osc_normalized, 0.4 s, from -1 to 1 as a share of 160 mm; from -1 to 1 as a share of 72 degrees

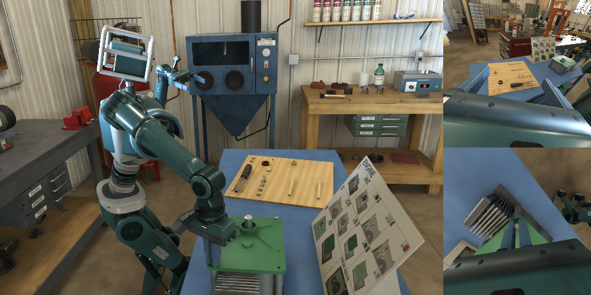R 12 -698 135, 0 -1 -100, -39 92 -1, 9. L 365 146 391, 41 -88 -24, -91 -39 -12, 110. Base. Camera -262 -1282 682, 44 82 -37, 88 -48 -4

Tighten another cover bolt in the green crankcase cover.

[0.005, -0.004, -0.004, 0.005, -0.006, -0.548, 0.66, 0.000, 0.000, 0.000, 0.000, 0.000, 0.000, -1.00, 0.000, 0.000, 0.000]
